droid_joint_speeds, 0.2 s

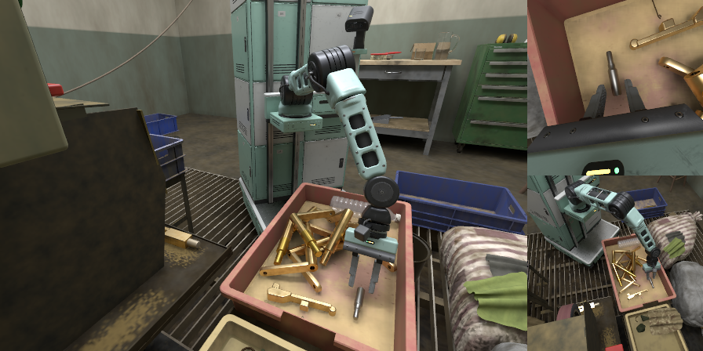R joints 11 70 13 77 111 -28 96, 879 -215 45, 31 -29 -90, -68 -73 0, 34. Torso joints 354. Camera 1241 -557 538, -87 25 -42, 28 96 -1

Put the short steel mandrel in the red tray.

[0.03, -0.52, 0.12, 0.47, 0.08, -0.12, 0.00, 0.37, 0.000]
